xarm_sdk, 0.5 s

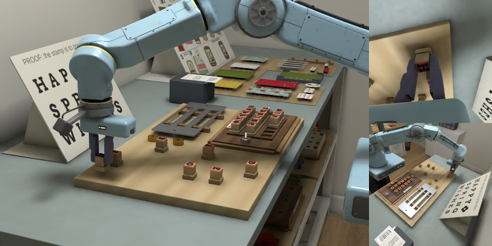R 660 349 881, 0 1 -100, 100 0 0, 19. Camera 135 1245 1287, 34 -89 -31, -93 -36 2
arm.set_servo_cartesian([659.7, 349.5, 880.9, 179.9, -0.4, 90.1])
arm.set_gripper_position(226)

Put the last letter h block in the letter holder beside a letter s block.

arm.set_servo_cartesian([617.6, 288.1, 922.7, 179.7, 0.1, 90.1])
arm.set_gripper_position(181)
